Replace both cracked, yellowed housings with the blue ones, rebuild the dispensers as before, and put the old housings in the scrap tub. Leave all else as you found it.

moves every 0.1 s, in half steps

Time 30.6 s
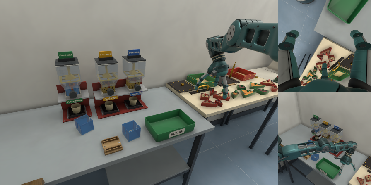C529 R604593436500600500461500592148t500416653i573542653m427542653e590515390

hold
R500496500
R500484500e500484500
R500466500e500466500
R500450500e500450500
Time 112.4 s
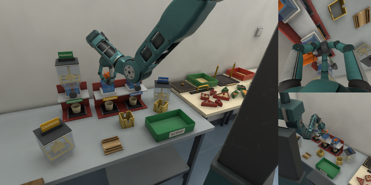C529 R462591443501600501441502419025t500479651i517510651m481511651e500550387

R499530498497500500500i483488490m520483486
R500530500i483488490m520483486
R501532502i483488490m520483486
R500530500t500518491i483488490m520483487
R500530500i483488490m519483487
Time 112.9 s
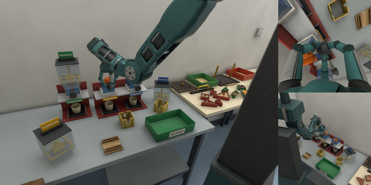C529 R462599444501600500441501419025t500479651i517510651m481511651e501551387

R500530500i483488490m520483487
R500530500i483488490m520483487
R500530500i483488490m520483486
R500528500i483488490m520483486
R500522500i483488490m520483486
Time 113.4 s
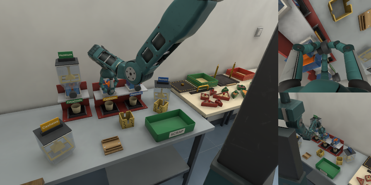C529 R462607444501600500441501419025t500479651i517510651m481511651e501551386

Ri483488491m519483487
R500502500i483488491m519483487
Ri483488490m519483487
Ri483488490m519483487
Ri483488490m519483487
Ri483488490m519483487
Rt500509496i491494496m510491495
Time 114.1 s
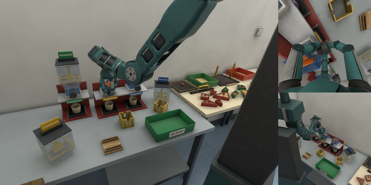C529 R462607444500600501441501419025t500479651i517510652m482511651e501551386

Rt500501500i499500500m501500500
Rt500499500i501500500m499500500
Rt500499500i501501500m499501500
Rt500498499i501501499m499501499
Rt500498500i502501500m498501500
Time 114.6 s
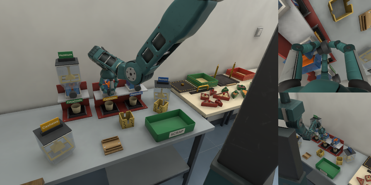C529 R462607444500600501441501419030t500476651i519511652m479512651e501551386

Rt500496500i503502500m497502500
Rt500497500i503502500m498501500
Rt500498500i505503500m498501500
Rt500499501m498501501
R500490500t500494501i507504501m494503501
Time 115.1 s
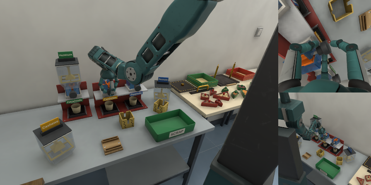C529 R462607444500600500441501419039t500472652i524514652m476514652e501551386

R500474500t500493501i507504501m493504501
R499458498
R496452495500498500500t500492500i508504500m492504500
R488458482500492500500t500488500i511506500m489506500
R473470460500486500500t500484500i514508500m486508500
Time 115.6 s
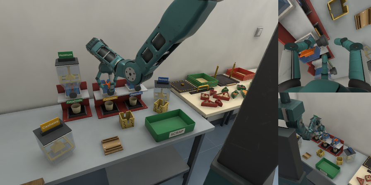C529 R460597441500600501444501417067t500458653i536521653m464521653e501551385

R460480437500478500500t500482500i516509500m485509500
R449482420499472498500t500482500i516509500m484509500
R441480411499468498500t500482500i516509500m484509500
R440478410500466500500t500482500i516509500m484510500
R440480409498464501500t500482499i516509499m484509499
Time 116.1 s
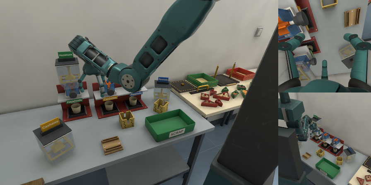C529 R447592420500600501468501405123t500429653i560535653m440535653e498553376

R441480411498462501500t500487500i515509499m485509499
R440480412497462500500t500489499
R439480411500464500500t500494500
R439484411500464500500t500497500
R439490408498464501500
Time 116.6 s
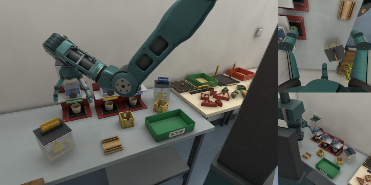C529 R431587397501600501501501400148t500415652i573542652m427542652e492552366

R440500410498466501500
R443512410498466501500
R444524414498468501500
R448534419498472501500
R457538434500478500500
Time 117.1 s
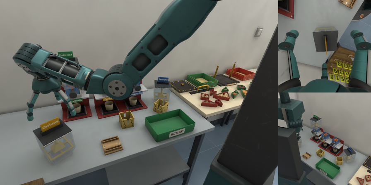C529 R417593375500600501528500404148t500415653i573542652m427542652e486549356

R470534453500486500500
R483524473498492501500
R494510489
hold
hold
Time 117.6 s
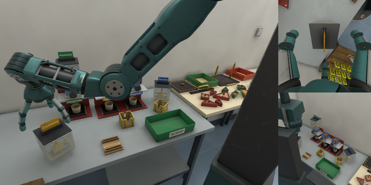C529 R414597370500600500533500406148t500415653i573542652m427542652e485548353

hold
hold
R498514501
R498530504
R498548504500502500500
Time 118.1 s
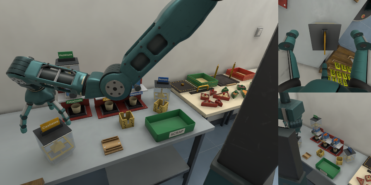C529 R413600370500600500533500406148t500415653i573542652m427542652e485548354

R498558501
R500562500
R500562500t500503500i497498500m504498500
R500558500t500505500i495497500m505497500
R500552500t500505500m505497500
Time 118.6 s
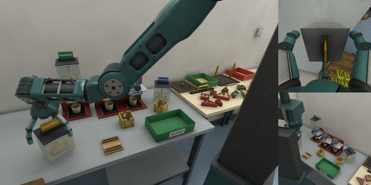C529 R413616370500600500533500405143t500419653i569540652m431540652e484547354

R500540500t500504500i497498500
R500530500t500502501i496498502m505497502
R500516500t500509502i486492503m514492503
Rt500499500i498499500m502499500
Rt500507501i489494501m510494501
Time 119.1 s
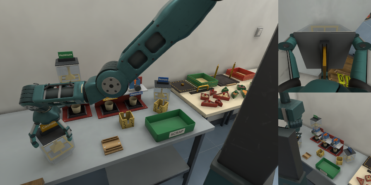C529 R413622370500600500533500405128t500424654i563536654m440535654e482546354

Rt500496498i504502498m497502498
Rt500497499m503499499
Rm505497498
Ri502501500m508495499
Rt500513501i488493502m507496501
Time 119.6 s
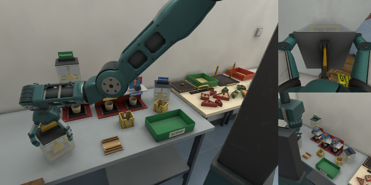C529 R413622370500600500533500405127t500421653i566538652m446531652e482546354

Rt500523501i475486502m516491501
Rt500528501i468482500m524486499
Rt500522501i470483500m526485498
R501498502i470483500
R500490500i470484500
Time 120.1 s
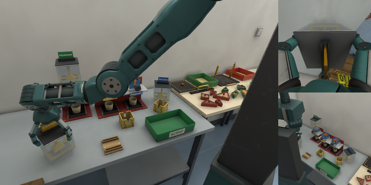C529 R413622370500600500533500405116t500430653i561535653m449530653e483546354

R500480500i470484500m525487498
R499470498i470484500m524487497
R500468500i470485500m524487497
R500474500i470485500m525487497
Ri470485500m525488497
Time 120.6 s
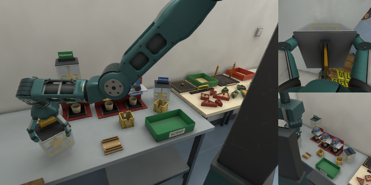C529 R413616370500600500533500405116t500430653i561535653m449530654e484547354

Ri469485500m525488497
Ri469486500m525488497
Ri469486500m525488497
Ri469486500m525488497
R503496503i469486500m525489497
R507484512500502500500i469487500m525489497
R514472527500504500500i469487500m525489497
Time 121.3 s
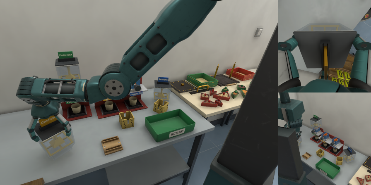C529 R414615371500600500532500405116t500430653i561535653m449530654e485548354

R523456548500508500500i468487500m525489497
R534444568502512499500i468487500m526489497
R539434577502512499500i468488500m526489497
R543430579502512499500i468488500m526490497
R543426576502512499500i468488500m526490497
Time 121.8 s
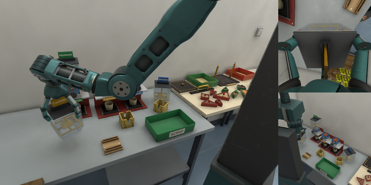C529 R422601388500600501523501403116t500430653i561535653m449530654e490552361

R543424573503512500500i468488500m526490497
R542422571504510499500i467488500m526490497
R542422571503510497500i467489500m526490497
R540422573503510497500i467489500m526490497
R542424574503510500500i467489500m526490497
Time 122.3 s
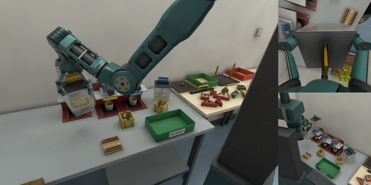C529 R433581406501600503514503401116t500430653i561535653m449530654e492551369

R543428579504510499500i467489500m527490497
R541434583503512497500t500520501i467489500m527490497
R540446588503514497500i467489500m527491497
R541454596503514500500i467489500m527491497
R542468600503514500500i467489500m527491497
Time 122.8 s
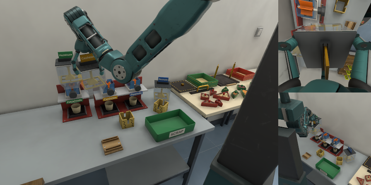C529 R443566429502600505503505400116t500430653i561535653m449530654e490546381

R539478602503516500500i467490499m527491496
R536490602503516500500i467490499m528491496
R531500596503514500500i467490499m528491496
R524510575503510500500i466490500m528491496
R516512549503508500500t500519501i466490500m528491496
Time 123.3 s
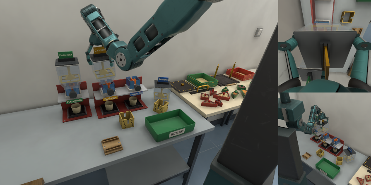C529 R452565453502600506491506401116t500430653i561535653m449529653e492541394

R508508522i466490500m528491496
Ri466490500m528491496
Ri466490500m528491497
Ri466490500m528491497
Ri466490499m528491496
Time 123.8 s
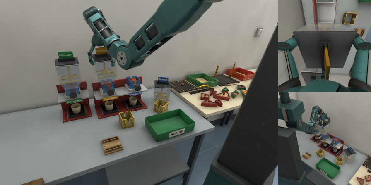C529 R453566456503600507489507401116t500430652i561535653m449529653e493540395

Ri466490500m529491496
R502502499i465490500m529491496
R502510499t500518502i465491500m529491496
R503514500i465491500m529491496
R503512500i465491500m529491496
R503508503i465490500m529491496
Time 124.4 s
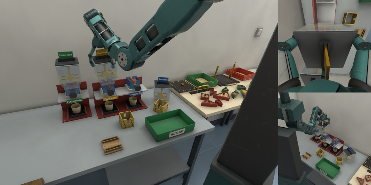C529 R453569456503600507489507401116t500430653i561535653m449529653e493541395

R505502509i464490500m529491496
R507500512498500501500i464491500m529491496
R506502511497500503500i465491500m529492496
R505510509493500503500i465491500m529492496
R504518512487500506500i465491500m529492496
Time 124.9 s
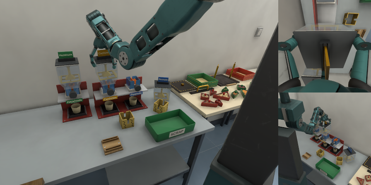C529 R454570459501600504489504401116t500430653i561535653m449529653e494541397

R503520510487500506500i464491499m529492496
Ri464491499m529492496
Rt500518502i465492500m530492496
Ri465492500m530492496
Rt500517502i464492500m530492496
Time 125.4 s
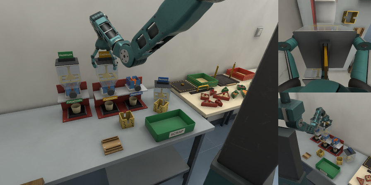C529 R454573460499600498489498401116t500430653i561535653m449529653e495540399

Ri464491500m530492496
Ri463491500m530492496
R500502500t500509501i482494502m515495499
Rt500501500i500500501m500500501
Rt500499500i501500500m499500500
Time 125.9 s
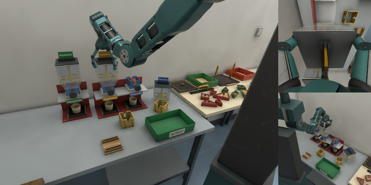C529 R454573460499600498489498401118t500429652i562536653m449530653e495540399

Rt500499500i501501500m499501500
Rt500498500i501500500m499501500
Rt500498500i501501500m498501500
Rt500493500i507504500m488507500
Rt500493500i509505500m487508499
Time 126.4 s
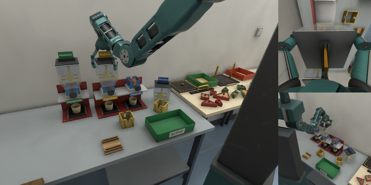C529 R454573460499600498489498401128t500424652i566538652m444532654e495540399

hold
Rt500501500i501500500m495503499
Ri496498500
Ri495497500
R500488500t500495501i502501500m494503500
R500470500m494504500
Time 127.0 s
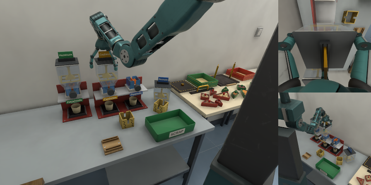C529 R454573460499600498489498401140t500421652i568539653m433539653e495540399

R500444500t500495500
R502420499i501501500
R512404506
R531400516500504500500
R558416531499508498500
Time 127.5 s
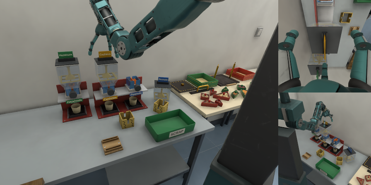C529 R457552461498600499488498401148t500415652i573542652m427542653e492532405

R582444542499514498500
R599474546499516498500
R604496547502518499500
R605514544502518499500
R602526541502516499500
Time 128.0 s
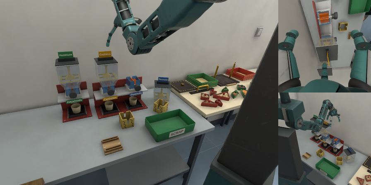C529 R481546472499600499474499403148t500415652i573542652m427542653e503531413

R601534540500516497500
R600542538500516497500
R600550535500516500500
R599552534500514500500
R596556530502514499500
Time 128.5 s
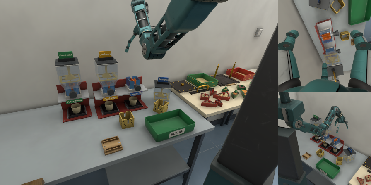C529 R507557482499600499461498408148t500415652i573542652m427542653e518537415

R592560529502514499500
R590568525502512499500
R588570524502512499500
R584574522502512499500
R580578520502512499500
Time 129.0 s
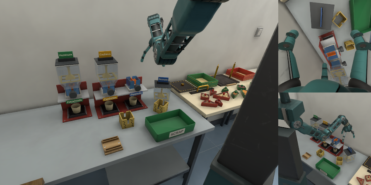C529 R530574489500600499451499413148t500415652i573542652m427542653e530542414

R573584518502510499500
R565586514502508499500
R549578510502506499500
R529562505
R512540503
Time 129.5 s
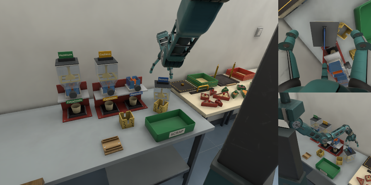C529 R545594492500600499445500416148t500415652i573542652m427542653e537544412

R503518500
hold
hold
hold
hold
R500514500501502502500
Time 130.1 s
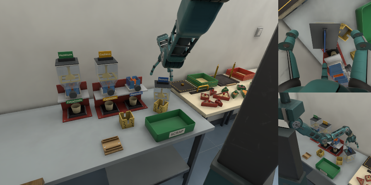C529 R546597492500600500445500416148t500415652i573542652m427542653e537544412

R500530500
R500548500
R498558501
R500562500
R500562500500500500500t500504500i497499500m502499500
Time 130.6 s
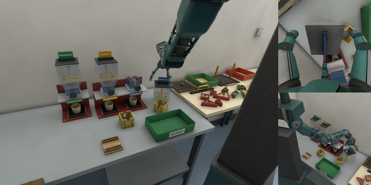C529 R545609492500600500444500417148t500415652i573542652m427542653e537544412

R500558500t500506500i496497500m504497500
R500552503i496498500
R501540502t500504500i497498500m503498500
R500528500t500502501i496498501m503498501
R499516498t500509502i487493503m512493503
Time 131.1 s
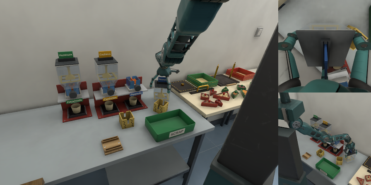C529 R546621492499600500444500417139t500423653i567539653m432539653e537540416

Rt500500501i498499501m502499501
Rt500507501i489493502m511494502
Rt500514502i480488502m518489502
Rt500520502i474485501m525486501
Ri475485501m519489500
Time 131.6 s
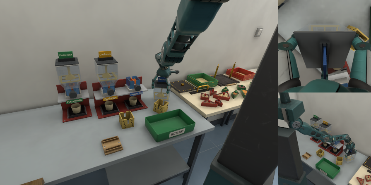C529 R545622492499600500444500417118t500429654i561535654m448530656e537540416

R500490500t500520500i472483499m518490498
R500480500
R501470502
R500468500
R500474497
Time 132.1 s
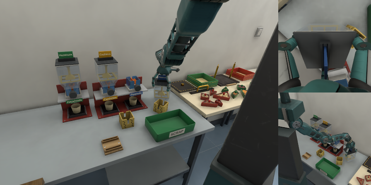C529 R545617492499600500444500417117t500430653i561535653m448530655e537542414

hold
R500496500t500519502i473483500
hold
Ri473483500
R500494500i473483500
